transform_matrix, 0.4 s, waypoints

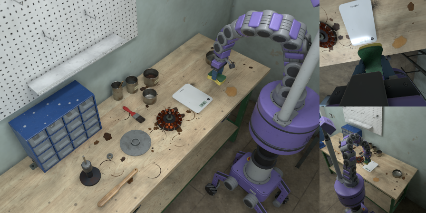R 412 131 1144, 0 1 -100, 9 -100 -1, 46. Base. Camera -309 1238 2323, 49 -44 -75, -67 -74 1
matrix: 0.996 0.094 0.004 0.412 0.094 -0.996 0.008 0.131 0.005 -0.008 -1.000 1.144; gripper: 0.046
base: 0.000 0.000 0.000

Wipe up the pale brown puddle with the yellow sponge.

matrix: 0.996 0.089 0.003 0.411 0.089 -0.996 0.007 0.132 0.003 -0.007 -1.000 1.144; gripper: 0.043
base: 0.001 -0.024 0.000
